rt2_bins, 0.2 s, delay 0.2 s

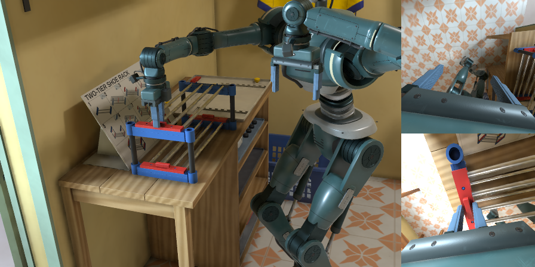R 593 -39 204, 1 0 -100, -69 -72 0, 22. L 299 280 352, -1 0 -100, 48 -88 0, 110. Base. Camera 962 1280 784, -33 -85 -42, -92 38 -5

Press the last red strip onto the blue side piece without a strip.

0 128 128 142 128 128 128 205 128 128 128 128 128 128 0 128 128 128
